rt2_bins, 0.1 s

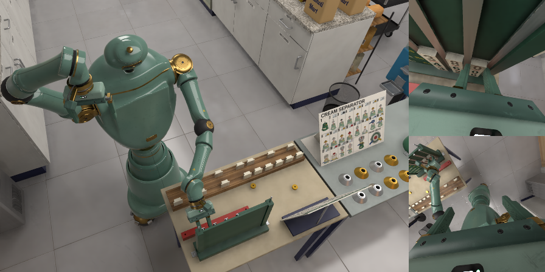R 339 -221 633, 5 -1 -100, -43 -90 -2, 110. L 697 -26 124, 71 -12 -69, -17 -99 0, 31. Base. Camera 1067 -273 1364, -51 33 -79, 54 84 0

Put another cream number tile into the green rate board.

0 128 128 128 128 128 128 0 128 128 128 128 128 128 156 128 128 128
